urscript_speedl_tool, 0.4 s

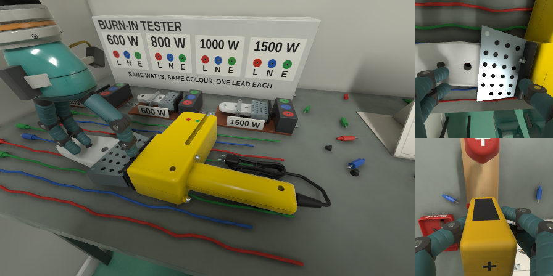R 733 75 40, -4 100 3, -98 -4 22, 35, tips 0 -25 143, 12 27 145, -12 27 147. L -172 178 194, 9 100 -1, 96 -9 -25, 91, tips 0 55 145, 12 -53 147, -12 -52 147. Base. Head 14 40. Camera 248, 0 64 77, 100 0 0

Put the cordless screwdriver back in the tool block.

speedl(in_tool([0.000, 0.000, 0.002, 0.00, 0.00, 0.00]), a=5) # right
rq_move(181) # right
set_thumb([0.000, -0.102, 0.051]) # right
set_index([0.000, 0.083, 0.031]) # right
set_middle([0.000, 0.096, 0.041]) # right
speedl(in_tool([0.000, 0.000, 0.000, 0.00, 0.00, 0.00]), a=5) # left
rq_move(102) # left
set_thumb([0.000, 0.000, 0.000]) # left
set_index([0.000, 0.000, 0.000]) # left
set_middle([0.000, 0.000, 0.000]) # left
set_base([0.000, 0.000, 0.000])
set_head([0.00, 0.00])
